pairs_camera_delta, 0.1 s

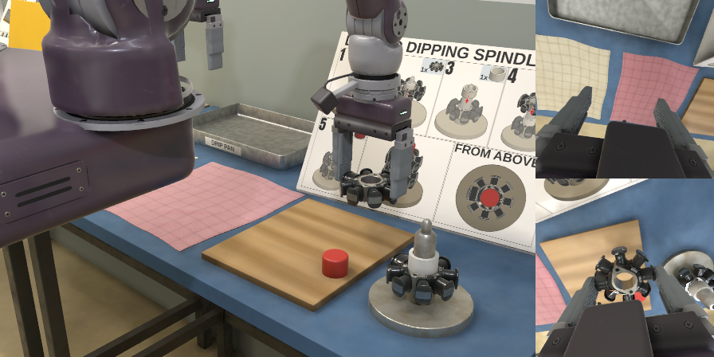R 146 1 907, 2 92 38, 72 25 -65, 86. L -133 -223 1179, 2 92 38, 73 25 -64, 94. Base. Camera 466, -2 -92 -38

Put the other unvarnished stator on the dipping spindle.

R: position x=+9 y=-19 z=-44 rotation rx=-0.3 ry=+0.0 rz=+0.2 grip=-10 | L: position x=+0 y=+0 z=+0 rotation rx=+0.1 ry=+0.0 rz=+0.0 | base forward=+0 left=+0 turn_left=+0.0
